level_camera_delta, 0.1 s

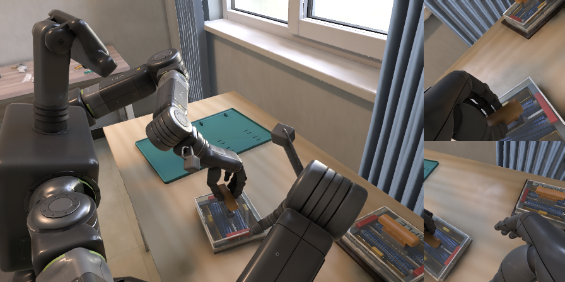R 83 435 413, -51 78 36, 80 28 52, 96, tips 15 -12 123, 21 106 124, 4 106 125, -13 107 122, -28 104 102. L -7 506 574, 1 100 -1, -96 1 -29, 17, tips 15 -28 124, 21 -61 125, 4 -60 125, -13 -59 122, -28 -57 109. Base. Camera 600, -5 53 85, 100 9 0

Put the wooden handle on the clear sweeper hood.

R500500500 L497501501492506496485t501486496i500508498m500504498r500500499l500500500 B500500500
